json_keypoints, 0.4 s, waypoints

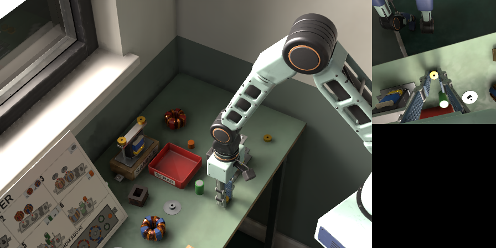R 379 206 785, 0 0 -100, -35 94 0, 23. Camera -369 867 2120, 56 -40 -72, -61 -80 -3
{"arm": {"points": [379.1, 206.2, 905.1, 386.6, 185.9, 785.1, 371.6, 225.8, 785.0]}}

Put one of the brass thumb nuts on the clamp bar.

{"arm": {"points": [379.7, 205.9, 915.5, 385.9, 189.6, 795.6, 373.5, 221.5, 795.5]}}
